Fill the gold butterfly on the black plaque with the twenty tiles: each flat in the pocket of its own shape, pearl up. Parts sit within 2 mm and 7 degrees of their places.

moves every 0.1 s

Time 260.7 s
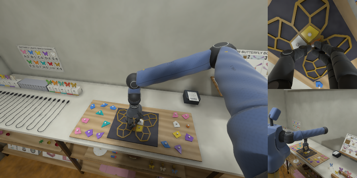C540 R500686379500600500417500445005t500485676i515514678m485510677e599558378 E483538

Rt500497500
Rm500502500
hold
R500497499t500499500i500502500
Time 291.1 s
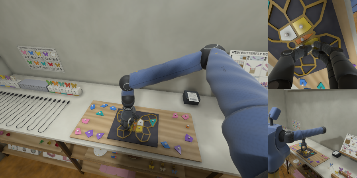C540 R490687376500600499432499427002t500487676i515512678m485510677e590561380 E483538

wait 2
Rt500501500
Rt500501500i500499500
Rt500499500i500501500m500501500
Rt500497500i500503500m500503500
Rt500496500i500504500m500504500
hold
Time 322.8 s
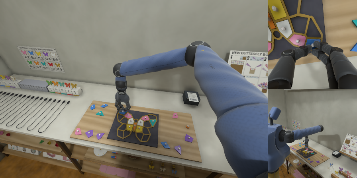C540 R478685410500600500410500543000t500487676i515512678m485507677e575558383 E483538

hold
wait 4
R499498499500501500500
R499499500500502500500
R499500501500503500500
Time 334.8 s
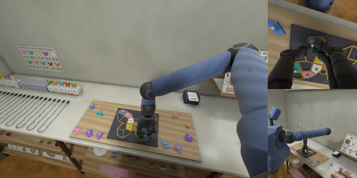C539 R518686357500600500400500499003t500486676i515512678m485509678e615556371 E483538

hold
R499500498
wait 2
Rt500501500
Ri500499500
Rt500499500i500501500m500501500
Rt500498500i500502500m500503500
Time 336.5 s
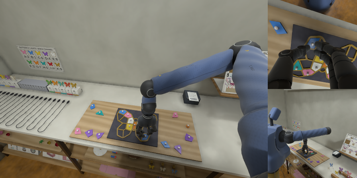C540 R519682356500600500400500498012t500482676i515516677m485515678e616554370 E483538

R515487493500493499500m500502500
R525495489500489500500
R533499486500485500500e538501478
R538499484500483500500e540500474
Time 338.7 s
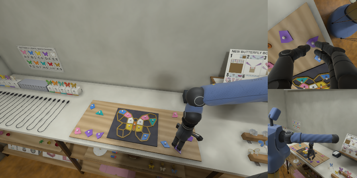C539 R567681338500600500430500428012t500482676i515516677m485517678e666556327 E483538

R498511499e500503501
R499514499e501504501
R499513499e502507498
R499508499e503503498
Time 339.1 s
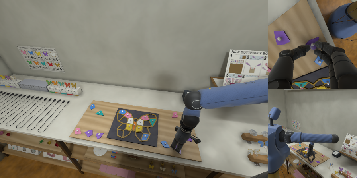C539 R567688338500600500430500428012t500482676i515516677m485517678e665559329 E483538

R499506498
R499502499
hold
hold
Rt500504500i500496500m500496500
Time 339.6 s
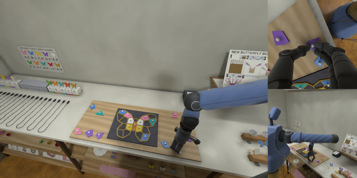C539 R567689338501600501430501428012t500482676i515516678m485517678e664559330 E483538

hold
Rt500504500
Rt500504500i500501500m500496500
Rt500504500m500496500
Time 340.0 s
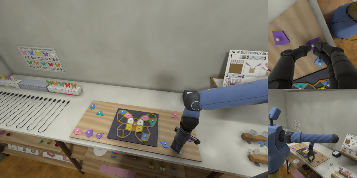C539 R567689338501600501430501428004t500486676i515514678m485512678e664559330 E483538

Rt500499500m500496500
Rm500496500
R499501498t500502500i500499500m500501500
Rt500504500i500499500m500500499
hold
R499500498t500503499i500498500
hold
R499499498
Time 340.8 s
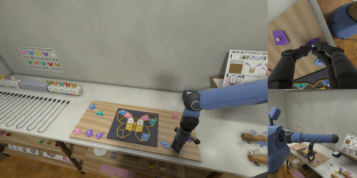C539 R567688338501600501430501428002t500488677i515514678m485509677e664559330 E483538

Ri500498499
hold
hold
R499497499
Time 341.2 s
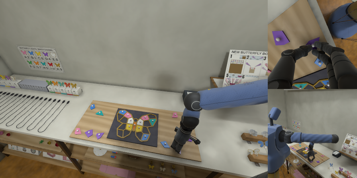C539 R567688338500600500430501428002t500488676i515514678m485509677e664559329 E483538

R499493499
R498487499
R496479499500501500500
R487478503500503500500
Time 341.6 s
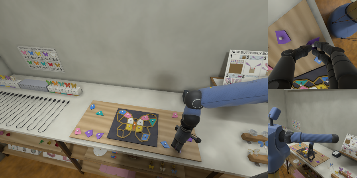C539 R566683338500600500430500429001t500488676i515515678m485509677e665557328 E483538

R473486508500507500500e479491526
R460493512500510500500e464491543
R453496515500511500500e457494546
R451498515500512500500e454496544
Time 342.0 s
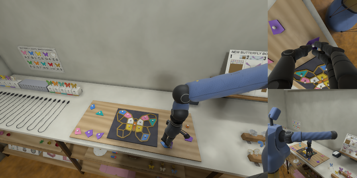C539 R551679343500600501421500439001t500488676i515515678m485509677e650553346 E483538

R450498514500512500500e452497541
R451498514500512501500e452498536
R450498514500513501500e454498532
R449498515500513501500e453500529
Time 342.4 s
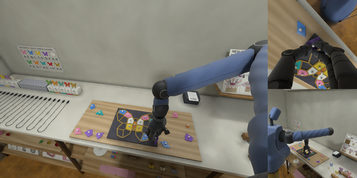C539 R529679350500600500411500455001t500488676i515515678m485509677e626551364 E483538

R450499515500512501500e454500525
R450498515500512501500
R451498514500512501500
R452499514501512501500
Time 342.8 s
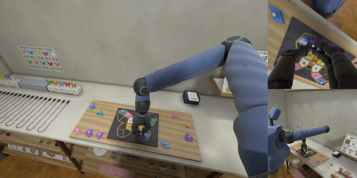C540 R508679357500600499404500473001t500488676i515515678m485509677e605551375 E483538

R451499514501512501500
R457499513500511500500e461501512
R464499510500509500500
R477502506501506501500
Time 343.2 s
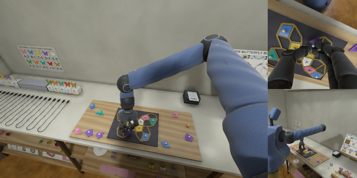C540 R490678363501600499401501489001t500488676i515515678m485509677e586551381 E483538

R488508502
R496511500
R499509500
R500504499
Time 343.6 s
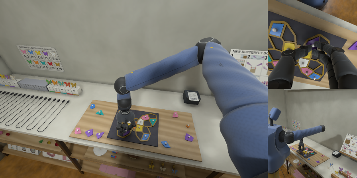C540 R486683364500600500400500492001t500488676i515515678m485509677e583554382 E483538

hold
hold
R499499499
hold
hold
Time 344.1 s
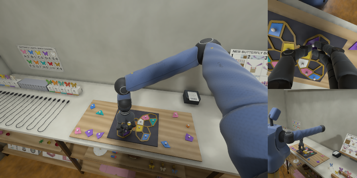C540 R486683364499600500400499492001t500488676i515515678m485509677e584555382 E483538

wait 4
R500499499
R501500499
R501500499
R500501499500499500500
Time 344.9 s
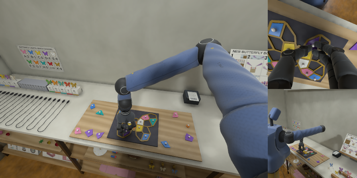C540 R487684364499600500400499491001t500488676i515515678m485509677e584555382 E483538

R500501499
R500502499
R499502499
R499502498
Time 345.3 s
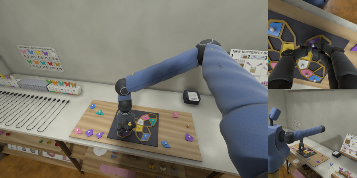C540 R487685365499600500400499491001t500488676i515515678m485509677e584556382 E483538

hold
R500500499
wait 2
R499499499
Rt500501500i500499500
Rt500499500i500501500m500501500
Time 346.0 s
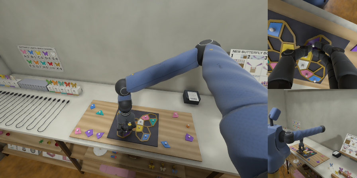C540 R487685365499600500400499491001t500488676i515515678m485509677e584556382 E483538

Rt500498500i500502500m500503500
Rt500496500i500504500m500504500
hold
Rt500497500
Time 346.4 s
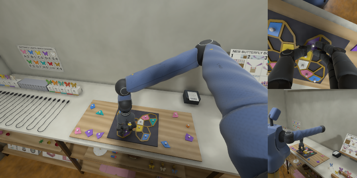C540 R487685365499600500400499491008t500485676i515519678m485513677e584556382 E483538

Rt500498500
hold
R499495499
R499490499
R497485498500501500500t500499500i500499500m500502500
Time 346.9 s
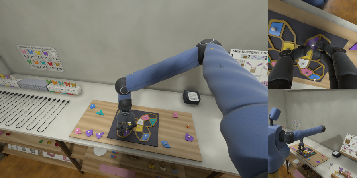C540 R487683364499600500400499491010t500484676i515519678m485513677e584555382 E483538

R493484498500502500500t500498500i500498500m500503501
R480488499500507500500m500503501e481494505
R465494500500512499500e467498507
R454498500500514499500e455505507
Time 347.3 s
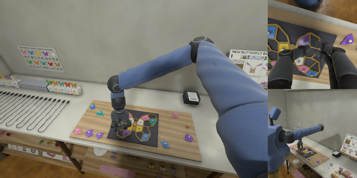C539 R476680365500600500400500504012t500482676i515517678m485516678e576553384 E483538

R450500499500516500500e455507507
R448498499501518500500e451503504
R448498499501518500500e447491502
R449498499501517500500e449491500
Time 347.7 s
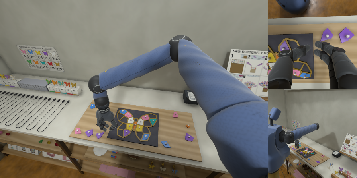C540 R454679365501600500405501530012t500482676i515517678m485516678e553552385 E483538

R448497499501517501500e454501498
R448499498500518501500e457508497
R450499499500517501500e458510495
R456499500501514500500e462510495
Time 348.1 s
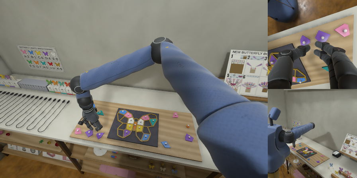C540 R432680365501600500416501554012t500482676i515517678m485516678e532554384 E483538

R464500499501512500500e468509495
R476500498500508501500e481505497
R489499499501504501500e492502499
R497499499e499505500
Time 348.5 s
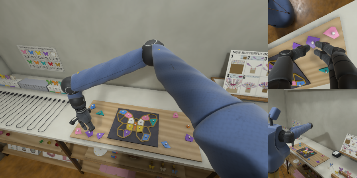C539 R423680365501600500422501563012t500482676i515517678m485516678e522556382 E483538

R499499499e500502500
Re500502501
hold
Rm500501500
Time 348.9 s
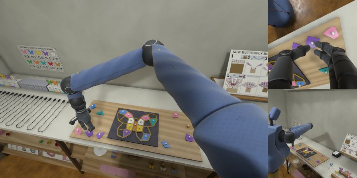C540 R423680365500600500422500563012t500482676i515517678m485516678e522556382 E483538

hold
hold
R500502498
R500507498
R500512499
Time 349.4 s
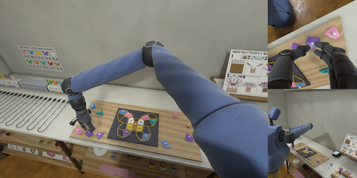C539 R423683365500600500422500562013t500482676i515517678m485517678e522557382 E483538

R500514499
R500513498
R500510498
R500505499500500500500
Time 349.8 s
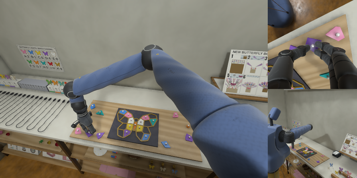C540 R424688365500600500422500562013t500482676i515517678m485517678e522562382 E483538

R499502499
hold
Rt500502500i500498500m500499500
hold
hold
Rm500499500
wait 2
R500500499
R500499499
hold
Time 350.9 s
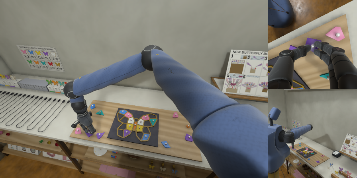C540 R424688365500600500422500562009t500484676i515515677m485515678e522562382 E483538

Rt500501500i500499500m500499500
R500498499
hold
R499495499t500501500i500499500m500499500
R499490499m500499500
R501482499500499500500t500503501i500496501m500496501e502487501
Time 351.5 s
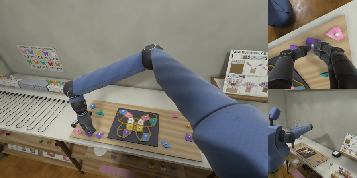C540 R424686365500600500422500562006t500485676i515514677m485514677e522561382 E483538

R506478499500495500500
R511483500500491500500t500504500i500496500m500496500
R508493501t500505500i500495500m500495500
Rt500502499i500497499m500497499
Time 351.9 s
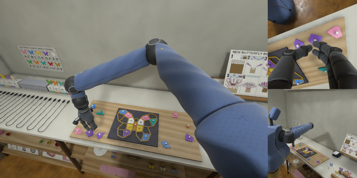C539 R427680366500600500417500556000t500490676i515509678m485510678e526555383 E483538

Rt500502499i500497499m500497499
R499499498t500502499i500497499m500497499
hold
hold
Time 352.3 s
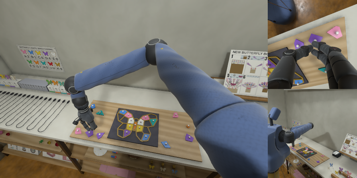C540 R427680365500600500417500556000t500492676i515506678m485506677e526555383 E483538

hold
Rt500499500i500501500m500501500
Rt500495500i500505500m500505500
Rt500491501i500509501m500509501
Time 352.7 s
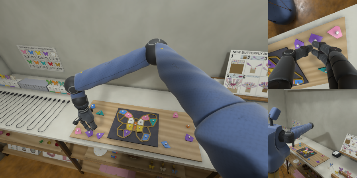C540 R427680365500600500417500556000t500489676i515509677m485509677e526555383 E483538

Rt500492501i500509501m500509501
hold
Rt500498500i500503500m500503500
hold
hold
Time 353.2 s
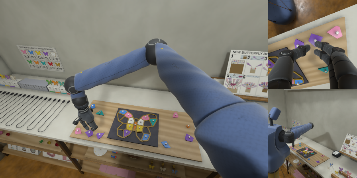C540 R427680365500600500417500556012t500482676i515516678m485516678e526555383 E483538

R499496499
R499492499
R499487498e500487500
R498483498500501500500e495475498
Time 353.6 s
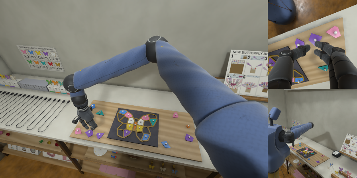C540 R427676365500600500417500556012t500482676i515516678m485517678e526552382 E483538

R494487498500504500500e491481497
R490496497500506500500e491496498
R492506498500505500500e491507498
R495513500500503500500
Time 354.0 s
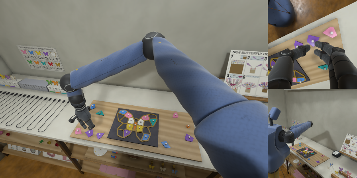C539 R424676365500600500421500562012t500482676i515516678m485517678e522547382 E483538

R498513499
R499508498
R500504498
hold
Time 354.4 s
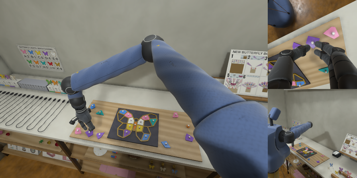C540 R424680365500600500422500562012t500482676i515516678m485517678e521551382 E483538

hold
hold
hold
R500503499
R500507499
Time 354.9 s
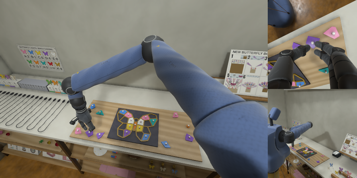C539 R424681365500600500422500562012t500482676i515516678m485517678e521551382 E483538

R500512499
R500514499
R500513499
R499511499
